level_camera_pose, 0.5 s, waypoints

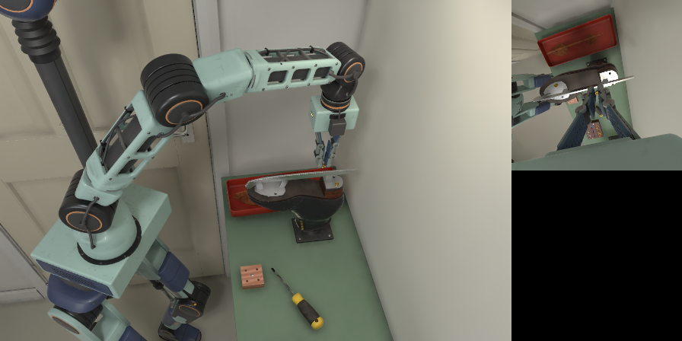R 170 784 705, -1 100 -1, 99 1 13, 8. Base. Camera 1891, 0 76 65, 100 0 0
R542696426499600499599501513008 B500500500

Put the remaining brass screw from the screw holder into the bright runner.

R552707432500600500599500512006
